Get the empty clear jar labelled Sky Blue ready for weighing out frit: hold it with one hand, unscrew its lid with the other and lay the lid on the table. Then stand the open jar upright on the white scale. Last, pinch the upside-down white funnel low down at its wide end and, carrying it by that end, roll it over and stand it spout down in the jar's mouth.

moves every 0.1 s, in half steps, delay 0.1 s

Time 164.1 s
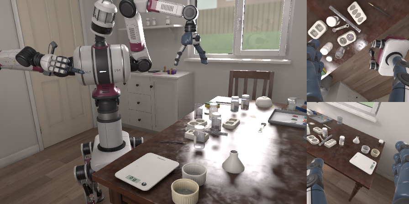C516 R412533504594526477485470406126t500425645i523574647m500574647r477574647e288523557 L547535547500600500401500484126t500576645i523426647m500426647r477426647e474462573

hold
L500500500500502500500
L500504494501506501500
L498508487503516503500
L498512479503526506500
L496516469504538507500
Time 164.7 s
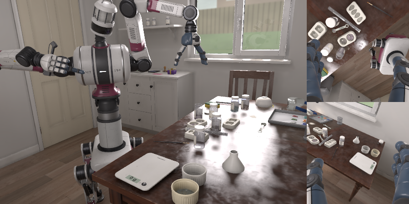C516 R412533504594526477485470406126t500425645i523574647m500574647r477574647e288523556 L547535546499600501401499490126t500576645i523426647m500426647r477426647e475462573

L493520461505550510500e538496503
L490524449503560511500e548494507
L485524440499570513500e554496507
L479522434498580514500e558500502
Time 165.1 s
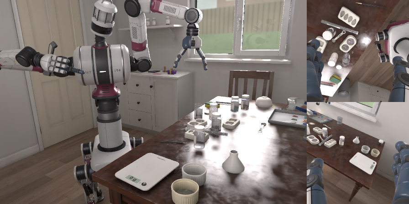C516 R412533504594526477485470406126t500425645i523574647m500574647r477574647e288523556 L546539538494600505403493524126t500576645i523426647m500426647r477426647e482462573

L472520427493590516500e564502505
L465518423489600517500e567504508
L458514425486610517500e568508509
L452508434485616516500e565510509
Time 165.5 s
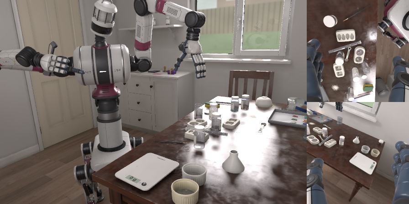C516 R412533504594526477485470406126t500425645i523574647m500574647r477574647e288523556 L540544523487599508438485577126t500576645i523426647m500426647r477426647e495462573

L451506444484620515500e560510509
L452502455482624513500e553510508
L452500463482626511500e547510508
L454498468482626508500e543512507
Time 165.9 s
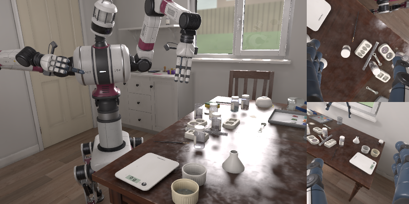C516 R412533504594526477485470406126t500425645i523574647m500574647r477574647e288523557 L530545511485598510521493597126t500576645i523426647m500426647r477426647e508465575

L457494470483626506500e540512507
L459490473482626505500e538514506
L461482472480624504500e536512509
L464476472479620499500e536514509
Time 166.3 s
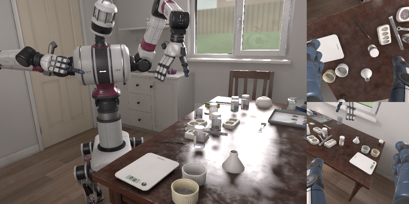C516 R412533504594526477485470406126t500425645i523574647m500574647r477574647e288523557 L521544505490599510591505542126t500576645i523426647m500426647r477426647e516467576

L466468469477618498500e537514510
L466466469476616497500e540518510
L469460466473612494500e544522508
L473460467470604491500e553528511
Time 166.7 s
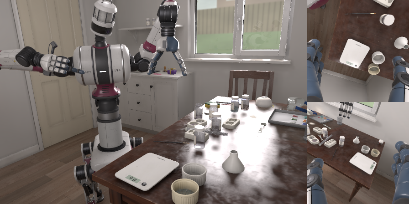C516 R412533504594526477485470406126t500425645i523574647m500574647r477574647e288523557 L513538498496600499590503457126t500576645i523426647m500426647r477426647e523470577

L478462468467586494500e561536511
L485470475469564501500e567546510
L495478479470540505500e567554510
L504486481473520511500e565558512
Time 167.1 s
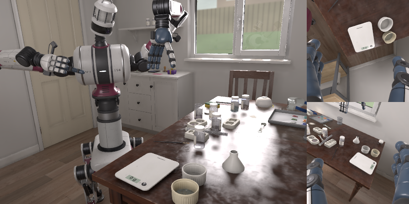C516 R412533504594526477485470406126t500425645i523574647m500574647r477574647e288523557 L509530491494598480547485413126t500576645i523426647m500426647r477426647e535477579

L508490488478506515500e561558513
L512492492482496516500e550550514
L515494495485492513500e540544513
L514496497489492512500e533538512
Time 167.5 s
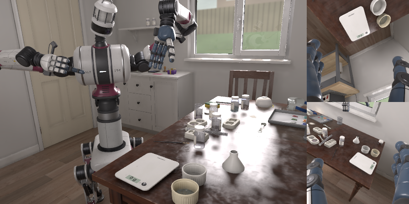C516 R412533504594526477485470406126t500425645i523574647m500574647r477574647e288523557 L510527488484592465542474413126t500576645i523426647m500426647r477426647e547489582

L511498497492494509500e523528508
L507498501495496506500e513516504
hold
L501500499
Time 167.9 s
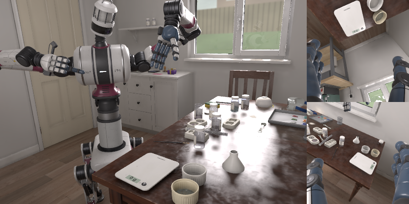C516 R412533504594526477485470406126t500425645i523574647m500574647r477574647e288523556 L512526488480588458548472417126t500576645i523426647m500426647r477426647e553495584

hold
hold
hold
R500508497 L500510497
R500526494503500500500e501510496 L500528494503500500500e494502500
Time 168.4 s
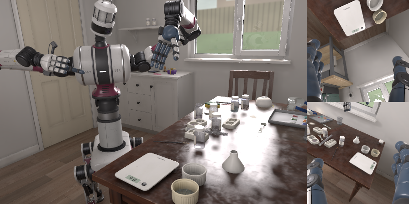C516 R412533504594526477485470406126t500425645i523574647m500574647r477574647e288523556 L512526488479588458548472417126t500576645i523426647m500426647r477426647e553495584

R501546493e500524492 L501550493e494512497
R503560491503500500500e498540487 L503562491503500500500e500528497
R503558494e497546489 L501560496501500501500e515552492
R500552503e494558489 L500550503e531580482
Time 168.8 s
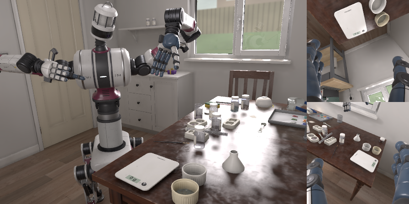C516 R412542502594526478485472405126t500425645i523574647m500574647r477574647e288528555 L513536486480589460548473417126t500576645i523426647m500426647r477426647e552498583

R499542507e491574489 L499540504e536592476
R499528507497500500500e492580488 L500524506499500499500e532586478
R499506507e494556492 L497502509496500499500e519556488
R499492507 L499490510
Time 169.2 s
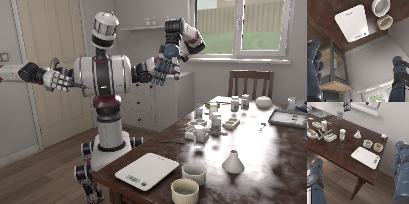C516 R412551503594526477485471405126t500425645i523574647m500574647r477574647e286542552 L513545486479589459548473417126t500576645i523426647m500426647r477426647e559515579

R500494506
R500502503
hold
L500504497
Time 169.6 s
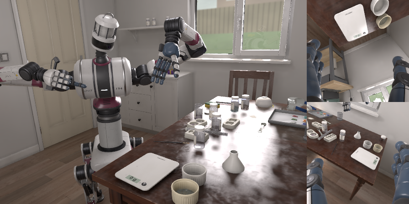C516 R412550504594526477485470406126t500425645i523574647m500574647r477574647e286544552 L512543488479588457548471417126t500576645i523426647m500426647r477426647e560518579

R503502497t500506500i500494500m500494500r500494500 L501502501t500493500i500507500m500507500r500507500
R511506494497498500500t500512500i500488500m500488500r500488500 L506508503503504497500t500488500i500512500m500512500r500512500
R524516486 L516522504507508496500t500488500i500512500m500512500r500512500e508520491
R540526477499496501500t500509499i500490499m500490499r500490499e525474450 L526536508510510493500t500490500i500511500m500511500r500511500e514536485
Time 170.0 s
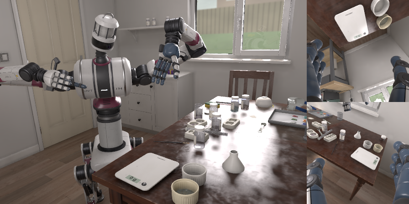C516 R413551504594526477486470406120t500430646i523568647m500568647r477568647e287543551 L513544488480589458547471416120t500570646i523432647m500432647r477432647e560518579

R557534468497496503500t500507499i500489499m500489499r500489499e539470429 L539548511515514490500t500493500i500511500m500511500r500511500e516544482
R569540461497494503500t500506500i500490500m500490500r500490500e555464415 L546558515518520487500t500494500i500511500m500511500r500511500e515546481
R576544459496494502500t500506500i500495500m500495500r500495500 L550562517519522485500t500494500i500511500m500511500r500511500e515546487
R578546458496494502500t500507500i500497500m500497500r500497500 L553566519519522485500t500493500i500511500m500511500r500511500e512538490
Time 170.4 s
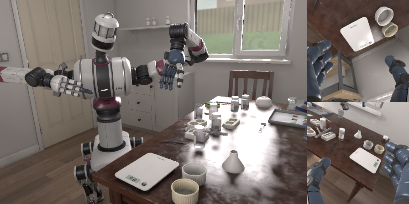C516 R424557497594527480490468406097t500440645i523554646m500554646r477554646e295537537 L520553491482593469536477410096t500560646i523446647m500446647r477446647e563527576

R576548456494494503500t500502501i500496500m500496500r500496500 L553566517521522484500t500492499i500504500m500504500r500504500e510526495
R576546456494494503500t500498500i500498500m500498500r500498500 L550564517521522484500t500491499i500504500m500504500r500504500
R576544456494494503500t500503499 L550564520519522482500t500491500i500503500m500503500r500503500
R578546455497494503500t500509500i500496500m500496500r500496500 L552566518518520484500t500501500i500502500m500502500r500502500
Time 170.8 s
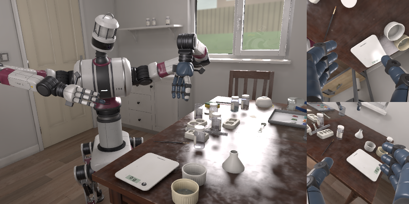C516 R440567489595528484495465407090t500443646i523550646m500550646r477550646e310533519 L531567495489598485519487403080t500552645i523454647m500454647r477454647e565533574

R578548455497494503500t500503499i500501500m500501500r500501500 L547566517518518487500t500490500i500508499m500508499r500508499
R578548455494494503500t500502500i500501500m500501500r500501500 L543562516515516490500t500496500i500501500m500501500r500501500
R578546455494494503500 L540558516511510491500
R578546455494494503500 L534556513505506494500
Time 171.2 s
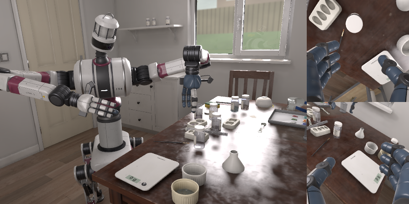C516 R457576480595530489501462407085t500447645i523550647m500550647r477550647e326540505 L541581499497600498504498400068t500546645i523460646m500460646r477460646e566537575

R575546455496494502500 L529550510
R571544457496496502500 L520538508
R561538464497496503500 L512526505
R544526473496498502500 L506512503
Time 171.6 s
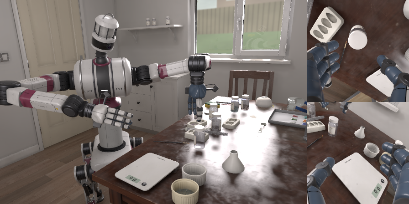C516 R473586471595531493506460409086t500447645i523551647m500551647r477551647e342556497 L548591501500600501501501400070t500545645i523458647m500458647r477458647e568540577

R525516482
R508506491499500501500
R501502499
hold
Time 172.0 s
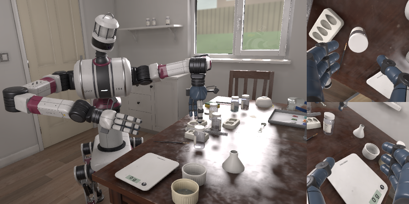C516 R479590468594532494508459409086t500447645i523551647m500551647r477551647e349561495 L548592501500600501501501400070t500545645i523458647m500458647r477458647e568541578

hold
L506516500t500499500i500502500m500502500r500502500
L508532500t500496500i500503500m500503500r500503500
L511544500
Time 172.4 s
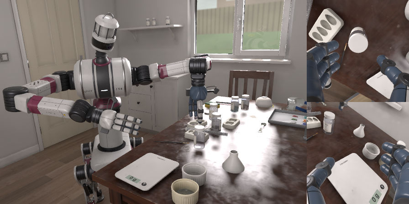C516 R479590468594533494509459409086t500447645i523551647m500551647r477551647e349561495 L549593501500600501501501400070t500545645i523458647m500458647r477458647e568541578

L508546500t500500499i500500499m500500499r500500499
L506542500t500494499i500503499m500503499r500503499
L503534500t500498500i500501500m500501500r500501500
L500518500t500494499i500503500m500503500r500503500
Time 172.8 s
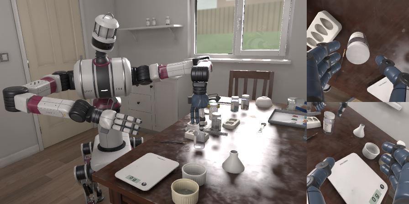C516 R479590468594533494508459409086t500447645i523551647m500551647r477551647e349561495 L550603501500600501501501400065t500543645i523460646m500460646r477460646e569544578

Lt500500501i500500501m500500501r500500501
L500500500t500501500
Li500499500m500499500r500499500
Lt500501500
Lt500495500i500505500m500505500r500505500
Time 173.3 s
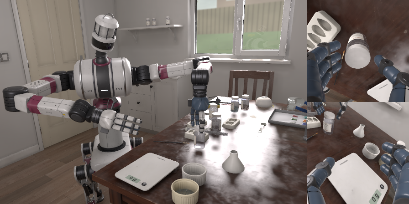C516 R479590468594533494508459409086t500447645i523551647m500551647r477551647e349561495 L551605501500600501502501400062t500540645i523461647m500461647r477461647e569545578

Lt500495500i500505500m500505500r500505500
Lt500495500i500505500m500505500r500505500
Lt500495500i500505500m500505500r500505500
Lt500495500i500505500m500505500r500505500
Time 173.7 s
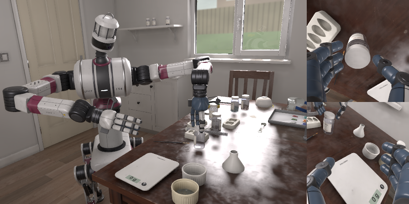C516 R479590468594533494508459409086t500447645i523551647m500551647r477551647e349561495 L551605501500600501502501400052t500536645i523466647m500466647r477466647e569545578

Lt500495500i500505500m500505500r500505500
Lt500495500i500505500m500505500r500505500
Lt500495500i500505500m500505500r500505500
Lt500500499i500505500m500501500r500505500
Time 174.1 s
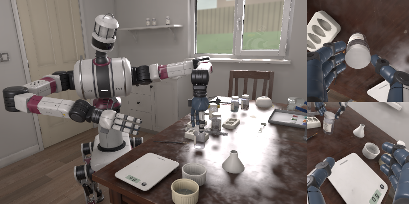C516 R479590468594533494508459409086t500447645i523551647m500551647r477551647e349561495 L551605501500600501502501400045t500532645i523472647m500470647r477472647e569545578

Li500505500r500505500
Lt500501500i500505500r500505500
Li500505500r500505500
Li500505500r500505500
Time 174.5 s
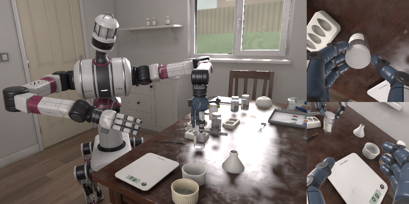C516 R479590468594533494508459409086t500447645i523551647m500551647r477551647e349561495 L551605501500600501502501400046t500533645i523477647m500469647r477477647e569545578

Li500505500r500505500
Li500505500r500505500
Li500506500r500506500
Lt500493499i500503499m500504499r500503499
Lt500479494i500509496m500511497r500509496
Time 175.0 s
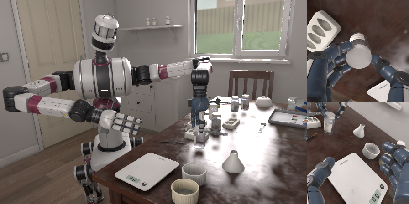C516 R479590468594533494508459409086t500447645i523551647m500551647r477551647e349561495 L551605501500600501502501400046t500534645i523482647m500470647r477482647e569544578

Lt500467488i500515494m500517496r500514494
Lt500464485i500517493m500518495r500517493
Li500518493m500519495r500517493
Lm500520494r500518493
hold
